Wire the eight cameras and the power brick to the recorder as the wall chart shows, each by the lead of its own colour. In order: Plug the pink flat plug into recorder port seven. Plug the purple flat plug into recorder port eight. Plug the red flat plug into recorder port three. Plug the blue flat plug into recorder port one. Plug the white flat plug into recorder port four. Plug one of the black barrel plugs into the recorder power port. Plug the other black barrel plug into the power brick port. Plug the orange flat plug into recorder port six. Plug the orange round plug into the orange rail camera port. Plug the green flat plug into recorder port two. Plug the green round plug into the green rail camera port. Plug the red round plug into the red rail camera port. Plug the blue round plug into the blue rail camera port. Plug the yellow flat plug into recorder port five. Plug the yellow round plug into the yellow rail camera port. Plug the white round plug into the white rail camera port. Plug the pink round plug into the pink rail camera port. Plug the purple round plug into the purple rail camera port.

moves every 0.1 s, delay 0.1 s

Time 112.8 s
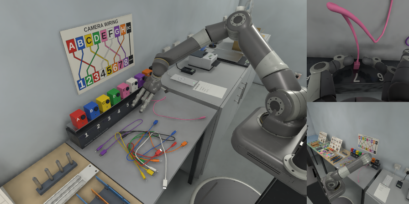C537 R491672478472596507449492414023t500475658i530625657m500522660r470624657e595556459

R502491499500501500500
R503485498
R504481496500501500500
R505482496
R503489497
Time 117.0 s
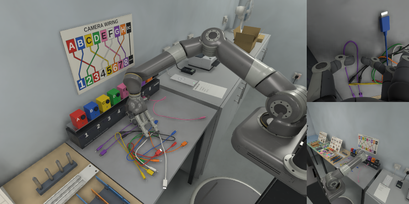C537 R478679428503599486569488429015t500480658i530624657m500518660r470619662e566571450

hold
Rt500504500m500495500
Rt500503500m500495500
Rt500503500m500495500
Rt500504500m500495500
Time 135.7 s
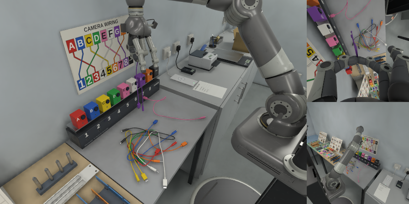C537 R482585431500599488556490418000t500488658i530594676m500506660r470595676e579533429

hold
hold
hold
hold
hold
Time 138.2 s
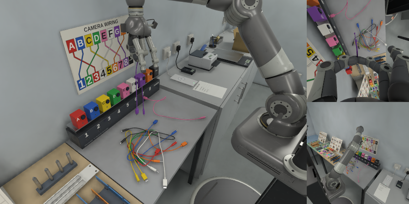C537 R482585431500599488556490418000t500488658i530594676m500506660r470595676e579533429

hold
hold
hold
hold
hold
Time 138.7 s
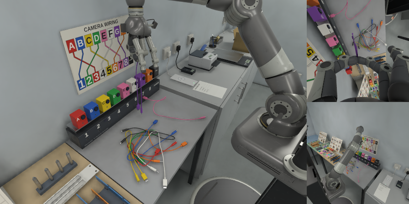C537 R482585431500599488556490418000t500488658i530594676m500506660r470595676e579533429

hold
hold
hold
R507500501500502500500
R514500503500503500500
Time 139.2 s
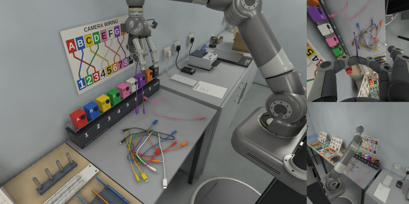C537 R483585431500599487556490418000t500488658i530594676m500506660r470595676e580532429

R523500505500504500500
R528501507500506500500
R533502508500507500500
R537501509500508500500e539484499
R541501510500509500500
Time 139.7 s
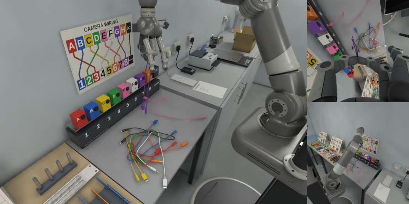C537 R497586435498599488546490412000t500488658i530594676m500506660r470595676e598524429

R542501511499509500500
R542502510499508499500
R542502510500508499500
R540502511500508499500e528484471
R537502511499507499500
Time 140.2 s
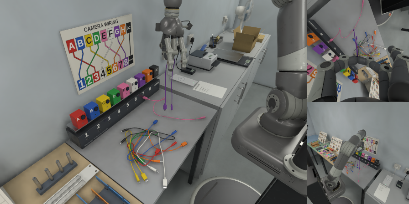C537 R520587441496599489531491405000t500488658i530594676m500506660r470595676e619514418

R534502510499506499500
R533503512500505499500
R532503512
R532503512500502500500e516497488
R532504513e526503504
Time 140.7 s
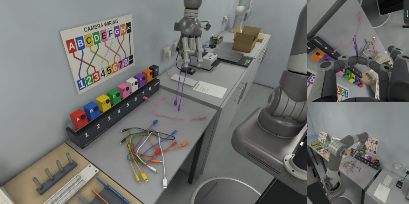C537 R539588447495599489523490403000t500488658i530594676m500506660r470595676e629510406

R534504514499502499500e534509519
R535504515499502499500e536512521
R534505515500502499500e532510511
R533504514500502499500e530511511
R532504513500502499500e533516517
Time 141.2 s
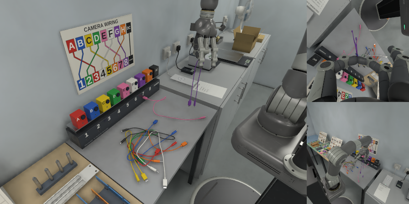C537 R558591455494599489519490402000t500488658i530594676m500506660r470595676e648516414

R530505514500502499500e532518517
R529505513500502499500e528517513
R525506510500502499500e525516511
R522510509500502499500e519513507
R517514508e512508503
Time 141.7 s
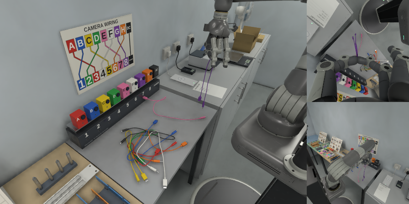C537 R573594462494599489515490402000t500488658i530594676m500506660r470595676e664525420

R512517506e508505502
R504518502e503504504
R498518500e499503506
R492516499500498500500
R488515497500497500500
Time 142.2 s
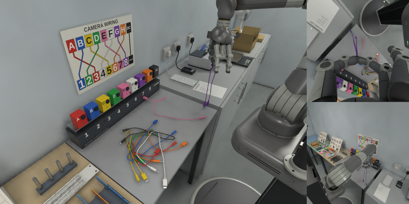C537 R577604464495599489515490402000t500488658i530594676m500506660r470595676e666527424

R486514496500497500500
R484514496500497500500
R482515497500496500500
R481516498500496501500
R480518500500496501500
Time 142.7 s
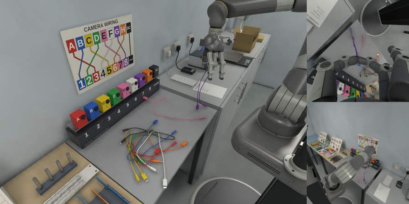C537 R568612462496599488522489403000t500488658i530594676m500506660r470595676e659529431

R480521503501496501500
R480523508501497500500
R482525511500498500500
R482526513500497501500
R482528515501497501500
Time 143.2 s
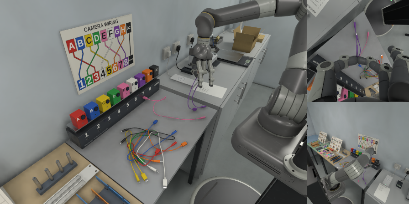C537 R557625465497599488527489404000t500488658i530594676m500506660r470595676e649534443

R481529516501497501500
R480530516501497501500
R479533517501497501500
R479535518500497500500e478526525
R479535518500498500500e479527524
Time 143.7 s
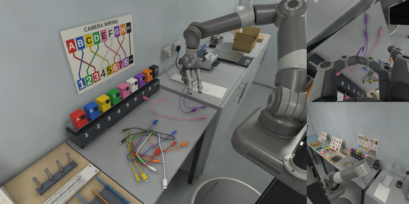C537 R546642474497599487533489406000t500488658i530594676m500506660r470595676e636545456

R480536517501499501500e480525520
R482535515501499501500e481524517
R483533514501499501500e481524515
R483532515501499501500e482523513
R484530514e482522511
